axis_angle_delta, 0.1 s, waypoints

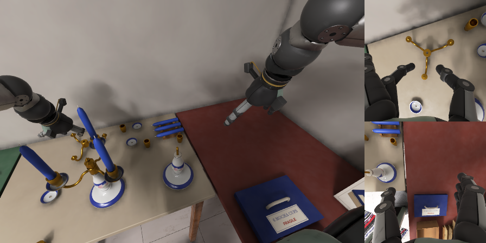R 432 -359 310, 33 -10 -94, 6 -99 13, 126, tips 0 -75 145, 23 74 147, 0 74 147, -23 74 147. L 728 249 149, 45 1 -89, -31 -94 -17, 44, tips 0 32 144, 23 -102 129, 0 -30 146, -23 -103 129. Base. Camera 134 -29 620, 71 -25 -66, -34 -94 0

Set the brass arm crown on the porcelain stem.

right position: -0.2 0.1 0.0; rotation: -0.99 -0.15 -0.01 0.1
left position: -0.2 0.1 0.0; gripper: 4.5; thumb: 0.0 0.0 0.0; index: 0.0 0.1 0.1; middle: 0.0 -0.1 0.0; ring: 0.0 0.0 0.0
base: 2.6 -0.1 -0.2
